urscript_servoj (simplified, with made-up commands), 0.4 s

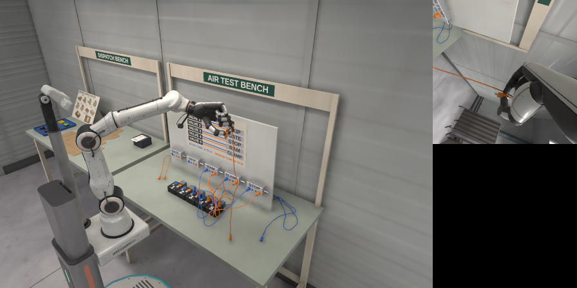R joints 28 -12 91 -65 52 -37, 465 -422 1486, -19 -91 -37, 98 -20 0, 0, tips 25 50 154, 26 79 156, 9 65 88, -14 61 79, -32 60 72. Torso joints 547. Base. Camera -438 -1215 2063, 64 61 -46, 68 -73 -2
servoj([0.4854, -0.2048, 1.5903, -1.1324, 0.9014, -0.6431])
rq_move(254)
set_thumb([0.025, 0.050, 0.154])
set_index([0.026, 0.079, 0.156])
set_middle([0.009, 0.065, 0.088])
set_ring([-0.014, 0.061, 0.079])
set_little([-0.032, 0.060, 0.072])
set_torso([0.547])
set_base([0.000, 0.000, 0.0000])

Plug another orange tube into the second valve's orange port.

servoj([0.4857, -0.2179, 1.6454, -1.1562, 0.8712, -0.5870])
rq_move(255)
set_thumb([0.025, 0.060, 0.150])
set_index([0.028, 0.070, 0.152])
set_little([-0.031, 0.060, 0.072])
